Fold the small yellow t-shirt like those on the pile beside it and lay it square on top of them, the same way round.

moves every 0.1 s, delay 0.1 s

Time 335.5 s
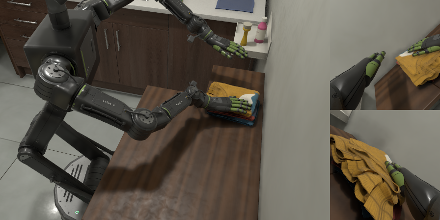C545 R570739480542591502590458508030t555604574i527644596m505654601r482645597l460623585e479690418 L571705533534592480420539546030t556396575i526357597m504346602r482355597l460377585e476636587

Rm499499501
Rm499499502
hold
Ri499498502m500498502
R498500498r500500501
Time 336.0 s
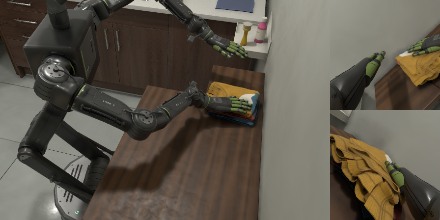C545 R570739480542591502590458508030t555604574i527644596m504655601r482645597l460623585e479690418 L571705533534592480420539546030t556396575i526357597m504346602r482355597l460377585e477636587

R497491498m500498502
R496482498m500498502e505488494
R495476497r501500500
R495474498i500501500m500500499r500501498
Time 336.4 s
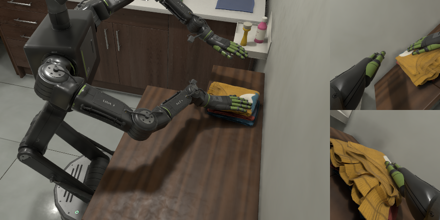C545 R569735479541591502591459508028t555604574i526642598m504652603r482645598l460623585e481686415 L571705533534592480420539546030t556396575i526357597m504346602r482355597l460377585e476636587

R495474498m500501499
R493475496r500499500
R487479488500498500500r500499501
R481483479501496500500
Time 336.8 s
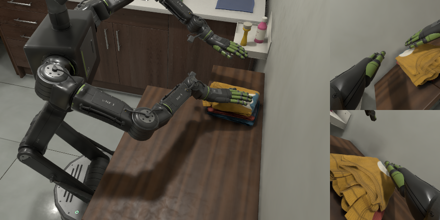C545 R567724478541591502591459509029t555604574i526644597m504653602r483645597l460623585e481682409 L571705534534592480420539546030t556396575i526357597m504346602r482355597l460377585e476636587

R478484475501495500500i501500499e490490463
R477485475501495501500
R477484476500495501500i500500499
R477484477500496500500i500499500
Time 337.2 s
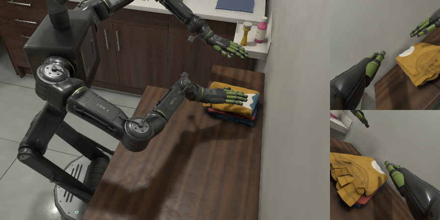C545 R557718468540591506590459515028t555604574i527641600m504653602r483645597l460623585e475678393 L571705533534592480420539546030t556396575i526357597m504346602r482355597l460377585e476636587

R477484477501496500500i500499500
R477485476501495501500i500503496
R477485475500495501500e481486471
R479486478500496500500e482487475
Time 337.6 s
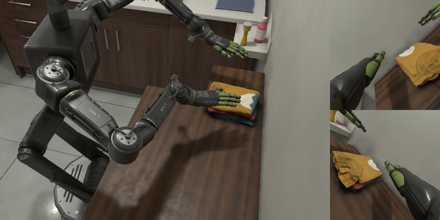C545 R548711458540591509589459521027t555604574i526639602m504653602r483645597l460623585e467674379 L571705533534592480420539546030t556396575i526357597m504346602r482355597l460377585e476636587

R488491488e490491486
R496498496e498497497
hold
hold
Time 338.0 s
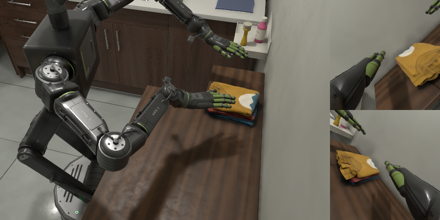C545 R543708453540591510588459523028t555604574i526640601m504653602r483645597l460623585e464672375 L571705533534592480420539546030t556396575i526357597m504346602r482355597l460377585e477636587

hold
R497498498 L497498500
R489496491 L491497502
R481495483500501500500 L485495504
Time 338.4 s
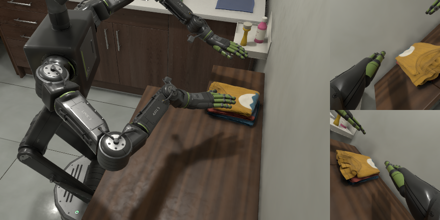C545 R543708452540591510588459523028t555604574i526640601m504653602r483645597l460623585e462671374 L570705533534592480420539546030t556396575i526357597m504346602r482355597l460377585e476636588

R476495480500502500500 L483494505500499500500
R475496480500502500500 L482495505
R476496479500502500500 L483496505500499500500
R478495479500502500500 L483496506500499500500
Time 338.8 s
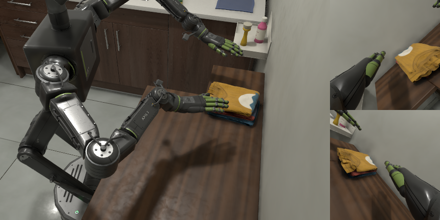C545 R533707444540591509589459521028t555604574i526640601m504653602r483645597l460623585e453670366 L563703536534592481420539545030t556396575i526357597m504346602r482355597l460377585e470634594

R478495480500502501500 L483495506500499500500
R477496480500502501500 L483495505500499500500
R476496480500502500500 L483495505500499500500
R476496480 L483495505500499500500
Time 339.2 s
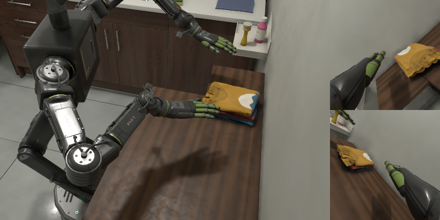C545 R523705435540591508590459518028t555604574i526640601m504653602r483645597l460623585e441667359 L556702538535592481419540544030t556396575i526357597m504346602r482355597l460377585e464633599

R477495480500502500500 L483495505500499501500
R478495481 L484496505500499501500
R486497488 L490497503
hold
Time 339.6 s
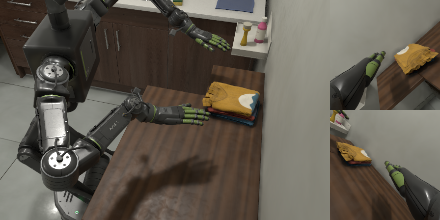C545 R514703426541591507590459516028t555604574i526640601m504653602r483645597l460623585e430664354 L549700541535592482418539542030t556396575i526357597m504346602r482355597l460377585e459632602

hold
hold
hold
hold
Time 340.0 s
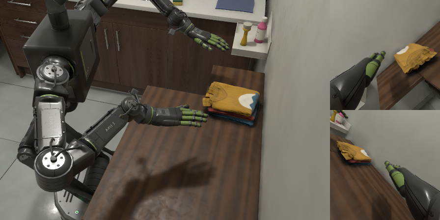C545 R514703426540591507590459516028t555604574i526640601m504653602r483645597l460623585e430664354 L550700541534592482418539542030t556396575i526357597m504346602r482355597l460377585e460632602

L498498501
R498499501 L498498501
hold
hold
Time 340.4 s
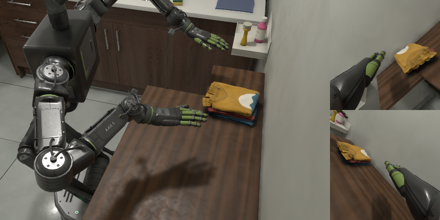C545 R513703427540591507590459516028t555604574i526640601m504653602r483645597l460623585e430664354 L549700541535592482418539542030t556396575i526357597m504346602r482355597l460377585e459632602

hold
Rt504498500i500502497
Rt524479509i499500499m500497502r500499501
Rt529447525i497495503m500492504r502496503l501500500
Rt509414538i496492504m500483505r503492505l505500501
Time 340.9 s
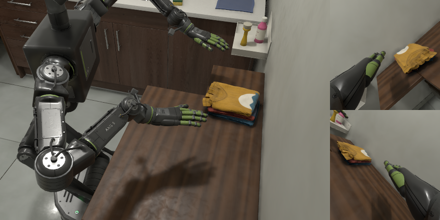C545 R513703427540591507590459516036t570594579i525639602m504651604r483644598l460623585e430664354 L549700541535592482418539542030t556396575i526357597m504346602r482355597l460377585e459632602

Rt466398532i496494503m500483503r504492504l507502499
Rt433409509i498497501m500490501r503491503l507502499
Rt446445496i499497501m500496500
Rt470477491m500497500
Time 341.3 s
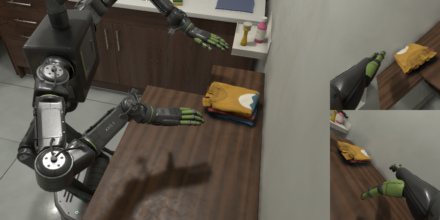C545 R513703427540591507590459516096t534479616i521632606m504633608r487633604l468625584e430664354 L549700541535592482418539542030t556396575i526357597m504346602r482355597l460377585e459632602

Rt490491493
hold
Rt496497496
R507498508500502502500t499499498
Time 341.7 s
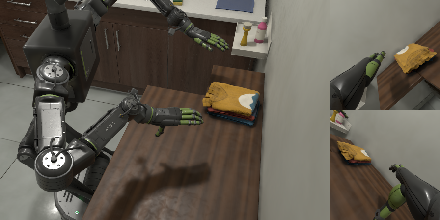C545 R513703427540591507590459516096t516464607i521629607m504630608r487631604l469625584e430664354 L549700541535592482418539542030t556396575i526357597m504346602r482355597l460377585e459632602

R520498520500504504500e541505515
R528498528499505506500
R530498530499505506500
R529497531499505506500
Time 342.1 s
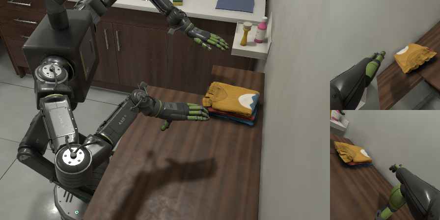C545 R523703435534594505593466511096t515464606i521629607m504630608r487631604l469625584e450666363 L549700541534592482418539542030t556396575i526357597m504346602r482355597l460377585e459632602

R528497530500505505500
R527497529500504505500
R528497529500505506500
R529497529499505506500e535495539
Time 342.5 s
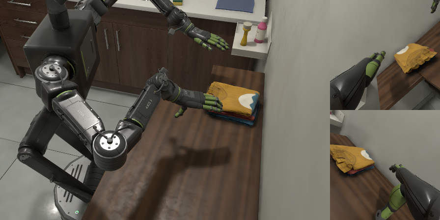C545 R535703448525597502597474504096t515464606i521629607m504630608r487631604l469625584e468667379 L549700541535592482418539542030t556396575i526357597m504346602r482355597l460377585e459632602

R529497529499505505500e531492539
R529497529500505505500
R528498529500505505500
R525503525500505505500
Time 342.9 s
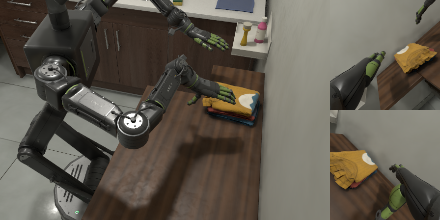C545 R549702462516599500599484496096t515464606i521629607m504630608r487631604l469625584e481664397 L549700541535592482418539542030t556396575i526357597m504346602r482355597l460377585e459632602

R519512520500505504500
R516517517501505503500
R515519517501506503500
R516519517501506503500
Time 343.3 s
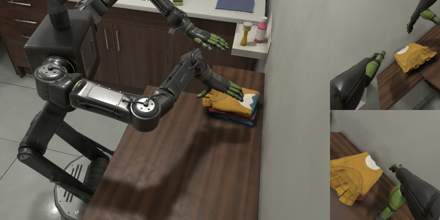C545 R557708471509600499599491489096t515464606i521629607m504630608r487631604l469625584e486667412 L549700541535592482418539542030t556396575i526357597m504346602r482355597l460377585e459632602

R516519517501505503500
R515518517501505503500
R515518518500506503500
R511513513500505502500
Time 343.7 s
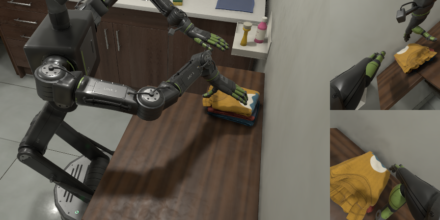C545 R565717479503600500598497480096t515464606i521629607m504630608r487631604l469625584e487669428 L549700541535592482418539542030t556396575i526357597m504346602r482355597l460377585e459632602

R504505505
hold
hold
hold
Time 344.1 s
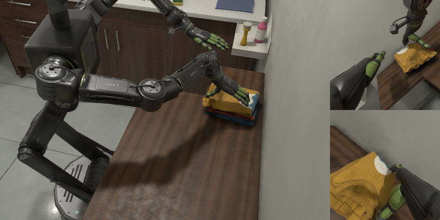C545 R567719482502600499597498477096t515464606i521629607m504630608r487631604l469625584e487669432 L549700541535592482418539542030t556396575i526357597m504346602r482355597l460377585e459631602

hold
R499502499
R499506499 L499499500
R499507499
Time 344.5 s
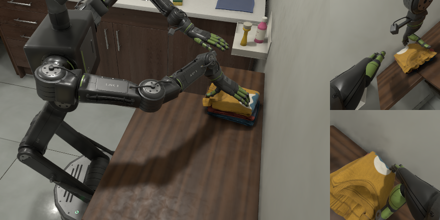C545 R567720482502600499597498477096t515464606i521629607m504630608r487631604l469625584e487670432 L549700541535592482418539542030t556396575i526357597m504346602r482355597l460377585e459632602

R499507499
R498507499500500499500
R498507499
R499507498
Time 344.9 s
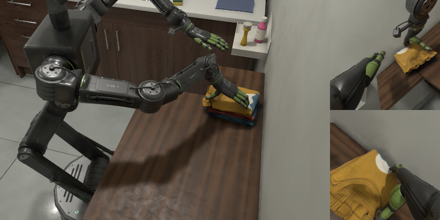C545 R567724482503600499597497477096t515464606i521629607m504630608r487631604l469625584e487672432 L549700541534592482418539542030t556396575i526357597m504346602r482355597l460377585e459632602

R499507498
R499507499500500499500e500500503
R499506499
R500503498
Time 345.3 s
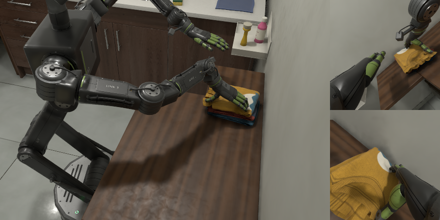C545 R567727482504600499597496477096t515464606i521629607m504630608r487631604l469625584e487673433 L549700541535592482418539542030t556396575i526357597m504346602r482355597l460377585e459632602

R501502497
R502501497
R502501497
R502501497i500501500m499501500
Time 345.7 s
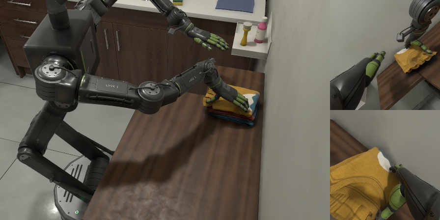C545 R568728481504600499597495477096t515464606i521629607m504630608r487631604l469625584e487673433 L549700541535592482418539542030t556396575i526357597m504346602r482355597l460377585e459632602

R502501497
R501500497
R501500497t499500501i501500501
R502501497
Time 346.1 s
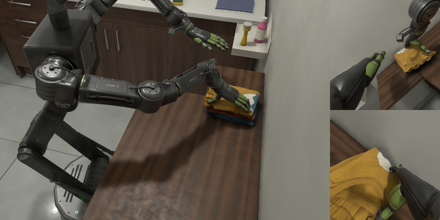C545 R569728481505600499597495477096t515464606i521631607m504631608r487631604l469625584e487673434 L549700541535592482418539542030t556396575i526357597m504346602r482355597l460377585e459632602

R502500497i501499501m500500501
R502500497
R502501497i500499500
R501501497
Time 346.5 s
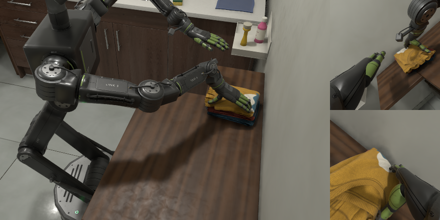C545 R571728480504600499597495477096t514463607i522630608m504630608r487631604l469625584e487672435 L549700541535592482418539542030t556396575i526357597m504346602r482355597l460377585e459632602

R501501496t501500500
hold
hold
hold
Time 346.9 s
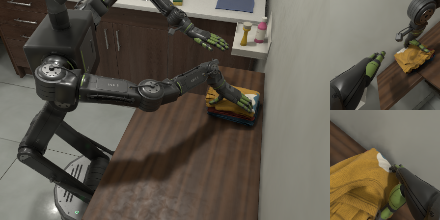C545 R571728480504600499597495477096t515463606i521630607m504631608r487631604l469625584e487672435 L549700541535592482418539542030t556396575i526357597m504346602r482355597l460377585e459632602

hold
Ri500500499
Rt500501499
hold
Ri499500500
R499500498
Rm499500500
Ri500500501
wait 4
Rt500499500i500499501
Rm500499500
hold
hold
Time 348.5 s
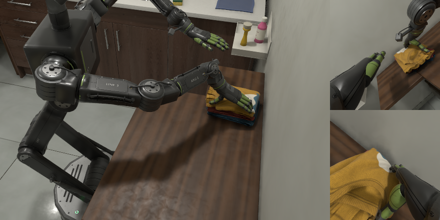C545 R572728480504600499597495477096t515463606i521630607m504630608r487631604l469625584e487672435 L549700541535592482418539542030t556396575i526357597m504346602r482355597l460377585e459632602

hold
Ri501500500
R498498498
R498493498
R498488499
R498485499
R498485499m500501500
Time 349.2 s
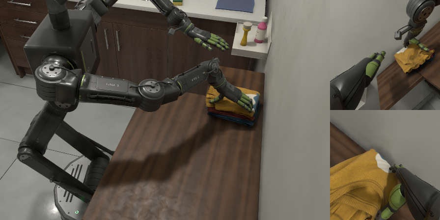C545 R572725480504600499597496477096t515463606i522630607m504630608r487631604l469625584e487671434 L549700541534592482418539542030t556396575i526357597m504346602r482355597l460377585e459632602

R498485499i499500500
R498485499
R498485499e502490501
R498489499e501490500
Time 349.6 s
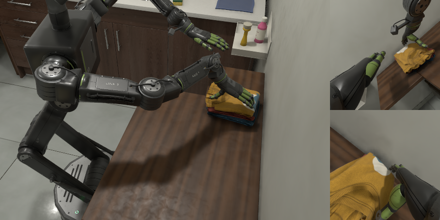C545 R571719479504600499597496477096t515463606i521630607m504631608r487631604l469625584e488667433 L549700541535592482418539542030t556396575i526357597m504346602r482355597l460377585e459631602

R499494499
R499498499
hold
hold
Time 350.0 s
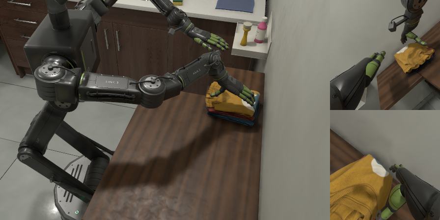C545 R571717480504600499597496477096t515463606i521630607m504631608r487631604l469625584e488666433 L549700541535592482418539542030t556396575i526357597m504346602r482355597l460377585e459632602

hold
R498499499
hold
R498499498
hold
R499499498
hold
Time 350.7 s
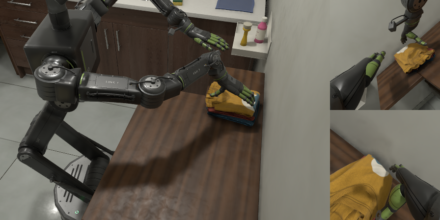C545 R571717479504600499597496477096t515463606i521630607m504631608r487631604l469625584e488666433 L549700541535592482418539542030t556396575i526357597m504346602r482355597l460377585e459632602

R498498498
R489491492500497498500
R480482484500494496500
R474478479499493496500
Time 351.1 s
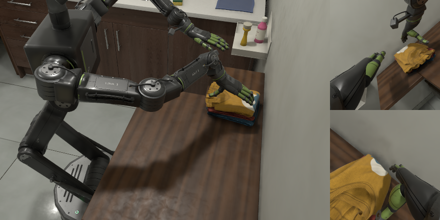C545 R568714476507600499598493481096t515463606i521630607m504631608r487631604l469625584e488666423 L549700541534592481418539542030t556396575i526357597m504346602r482355597l460377585e459632602

R473477479499493496500
R474477481499493496500
R474479481500494496500
R471486476500494495500
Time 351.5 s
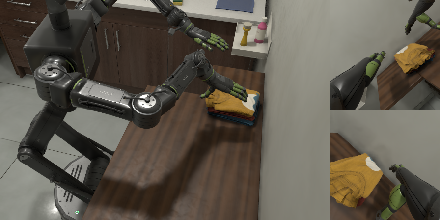C545 R557704468514599499599486491096t515463606i521630607m504631608r487631604l469625584e484664405 L549700541535592482418539542030t556396575i526357597m504346602r482355597l460377585e459632602

R468495470500494495500e480500454
R466499468500494495500e476501454
R466499467500495494500e473501456
R466500468501495494500
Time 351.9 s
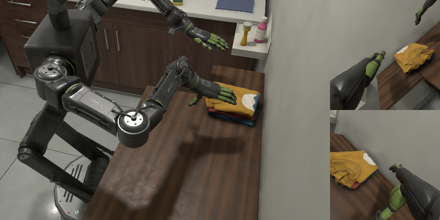C545 R543703455523597500597477500096t515463606i521630607m504631608r487631604l469625584e474664385 L549700541534592482418539542030t556396575i526357597m504346602r482355597l460377585e459632602

R466500469501495495500
R467500469500495495500
R467499469500494494500
R467500469500494494500
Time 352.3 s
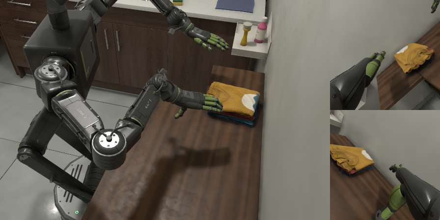C545 R529703442531595503595468508096t515463606i521630607m504631608r487631604l469625584e457665368 L549700541535592482418539542030t556396575i526357597m504346602r482355597l460377585e459632602

R467500468500495494500
R467500468501495495500
R468500471501495495500
R479499482500497497500
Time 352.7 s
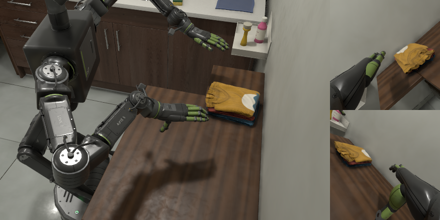C545 R515703428540592507590460515096t515463606i521630607m504631608r487631604l469625584e433663355 L549700541535592482418539542030t556396575i526357597m504346602r482355597l460377585e459632602

R492499494
R500500500500500500500
hold
hold
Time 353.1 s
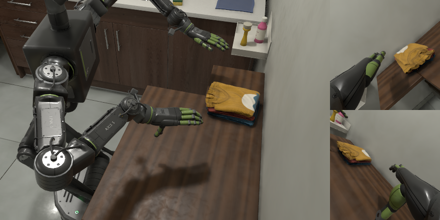C545 R513703427540591507590459515096t515463606i521630607m504631608r487631604l469625584e430663354 L549700541534592482418539542030t556396575i526357597m504346602r482355597l460377585e459632602

hold
hold
hold
hold
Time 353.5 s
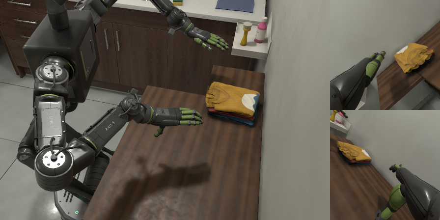C545 R513703426540591507590459515096t515463606i521630607m504631608r487631604l469625584e430663354 L549700541535592482418539542030t556396575i526357597m504346602r482355597l460377585e459632602

hold
hold
hold
hold
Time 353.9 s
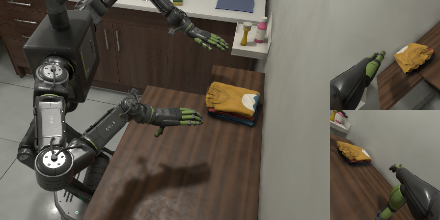C545 R513703426540591507590459515096t515463606i521630607m504631608r487631604l469625584e430663354 L549700541534592482418539542030t556396575i526357597m504346602r482355597l460377585e459632602

hold
hold
hold
hold
